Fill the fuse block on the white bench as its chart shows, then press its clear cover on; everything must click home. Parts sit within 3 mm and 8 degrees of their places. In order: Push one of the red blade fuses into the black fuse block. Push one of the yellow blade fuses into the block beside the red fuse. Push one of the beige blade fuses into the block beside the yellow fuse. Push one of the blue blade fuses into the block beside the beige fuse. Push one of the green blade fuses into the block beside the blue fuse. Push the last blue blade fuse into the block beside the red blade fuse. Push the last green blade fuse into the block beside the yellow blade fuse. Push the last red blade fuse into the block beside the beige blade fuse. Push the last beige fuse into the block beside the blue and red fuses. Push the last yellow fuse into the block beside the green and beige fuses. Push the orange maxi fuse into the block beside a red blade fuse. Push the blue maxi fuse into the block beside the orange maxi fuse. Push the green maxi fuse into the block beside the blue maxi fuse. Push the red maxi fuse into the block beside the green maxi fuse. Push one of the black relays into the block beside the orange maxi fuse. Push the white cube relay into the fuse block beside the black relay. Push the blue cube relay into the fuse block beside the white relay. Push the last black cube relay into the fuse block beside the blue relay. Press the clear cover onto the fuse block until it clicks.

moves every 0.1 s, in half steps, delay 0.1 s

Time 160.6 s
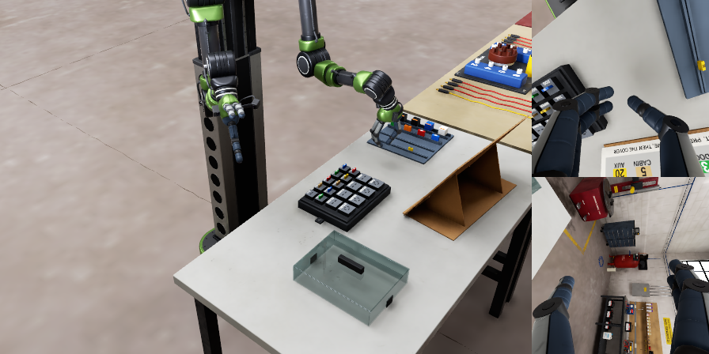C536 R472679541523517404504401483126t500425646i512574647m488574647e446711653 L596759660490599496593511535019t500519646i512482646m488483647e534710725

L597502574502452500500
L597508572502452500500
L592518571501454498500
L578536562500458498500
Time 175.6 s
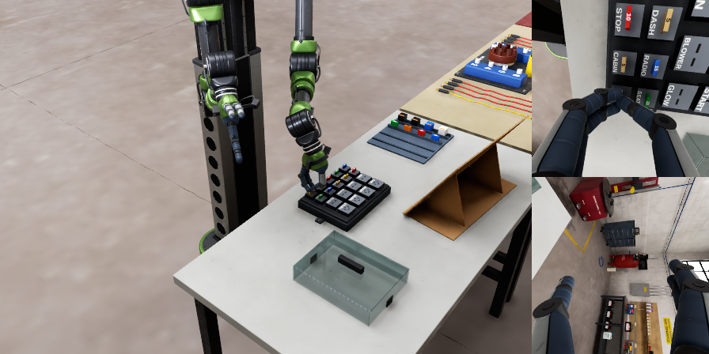C536 R472679541523517404504401483126t500425646i512574647m488574647e446711653 L524769603493600507575510434000t500503643i512494645m488494645e522703697

L499506504500500500500t500523502m500488502
L500496500t500520502
L502480501t500503500
L511458512500494500500t500495500
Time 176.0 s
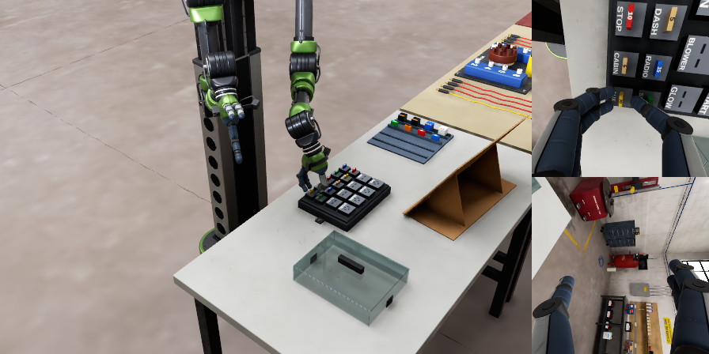C536 R472679541523517404504401483126t500425646i512574647m488574647e446711653 L524770604493599507575510434025t500525645i512483646m488483647e522703697

L523440528500488500500
L547442553500478500500
L571460578500468500500
L588480595500462500500
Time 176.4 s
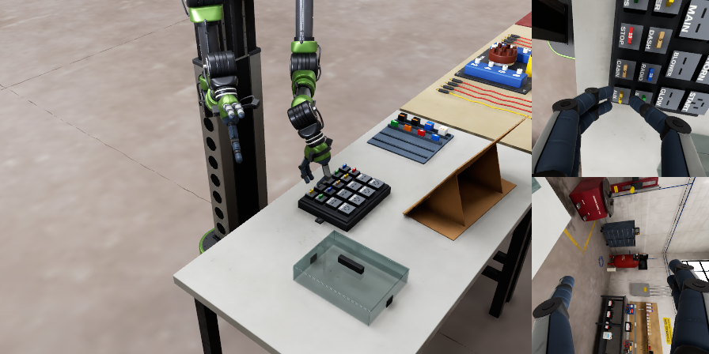C536 R472679541523517404504401483126t500425646i512574647m488574647e446711653 L529761609492600506580510441021t500520645i512482647m488482647e524706704

L593492602500460500500
L594498604501460498500
L594500604501460498500
L593500602501460498500
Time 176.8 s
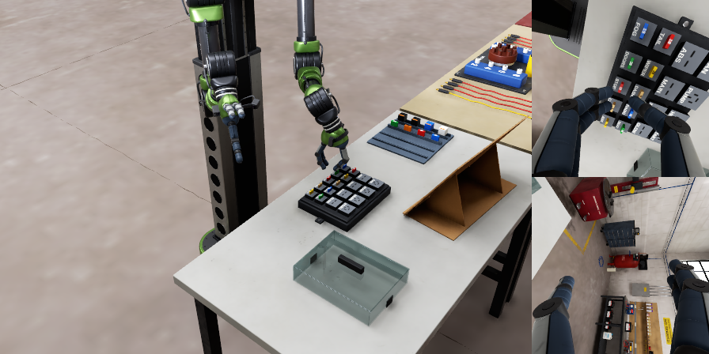C536 R472679541523517404504401483126t500425646i512574647m488574647e446711653 L545759626491600504592510461021t500520645i512482647m488482647e527710718

L593500602500460500500
L593498602502460500500
L593498602502460500500
L593500602501460498500
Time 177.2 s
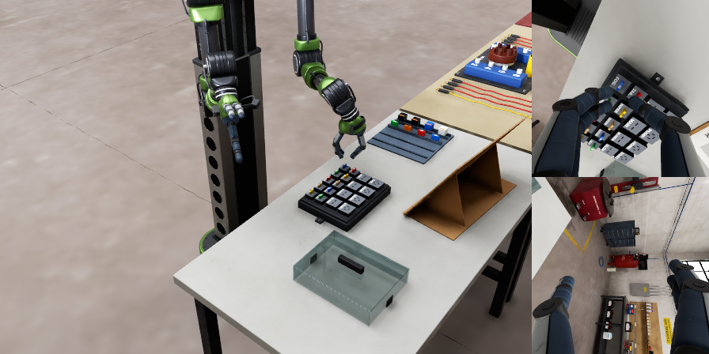C536 R472679541523517404504401483126t500425646i512574647m488574647e446711653 L561759643490599502598510484021t500520645i512482647m488482647e527711729

L593500602501460498500
L591500602501460498500
L591500602501460498500
L593500602500460498500
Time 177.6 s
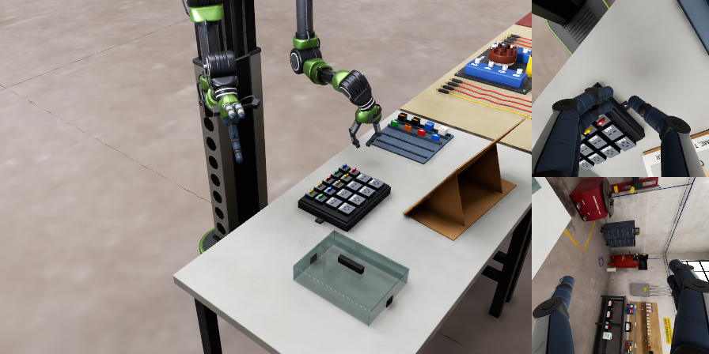C536 R472679541523517404504401483126t500425646i512574647m488574647e446711653 L575759658490600500599510505021t500520645i512482647m488482647e526711735

L593500602500460498500
L593498602501460498500
L593500602501460498500
L593500602502462500500
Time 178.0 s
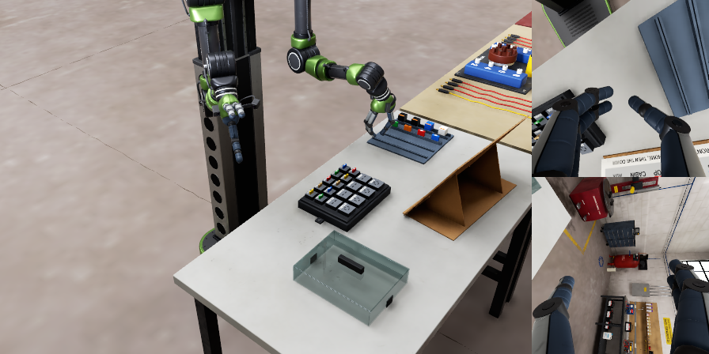C536 R472679541523517404504401483126t500425646i512574647m488574647e446711653 L593759678491600497594510532021t500520645i512482647m488482647e524711737

L593500602502462500500
L595498601501460498500
L595500599501460498500
L593506600501460498500
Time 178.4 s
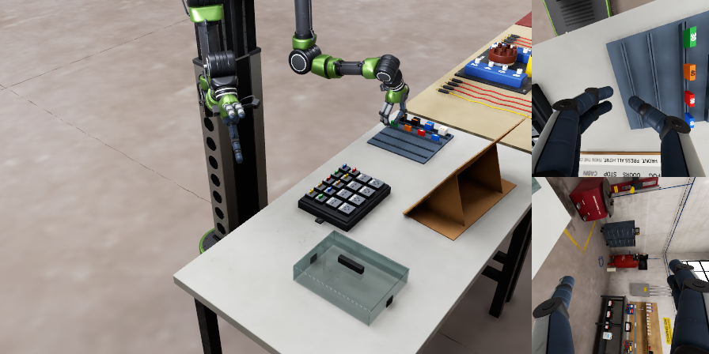C536 R472679541523517404504401483126t500425646i512574647m488574647e446711653 L609759695492600495584510553021t500520645i512482647m488482647e528711735

L590514598502460500500
L579532584502464500500
L563548568501468498500
L538550540501480498500
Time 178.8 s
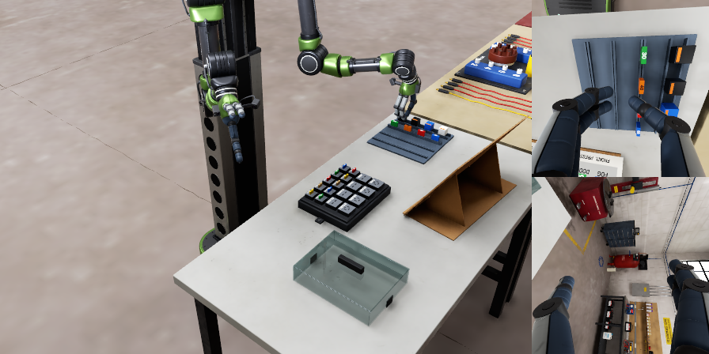C536 R472679541523517404504401483126t500425646i512574647m488574647e446711653 L624763711493599493570510571021t500520645i512482647m488482647e536711732

L517540521
L503524505
L500514502
hold
